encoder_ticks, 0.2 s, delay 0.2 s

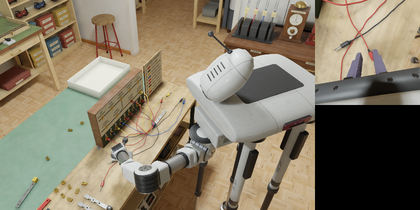R joints -28 110 112 122 69 38 31, 568 -277 893, -15 -40 -90, -94 35 0, 25. Torso joints 676. Base. Camera 716 709 2157, -26 -71 -66, -93 37 -3
1734,3295,3326,3435,2836,2483,2402,25,676,0,0,2048

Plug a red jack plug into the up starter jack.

1738,3283,3248,3459,3042,2576,1896,47,676,0,0,2048
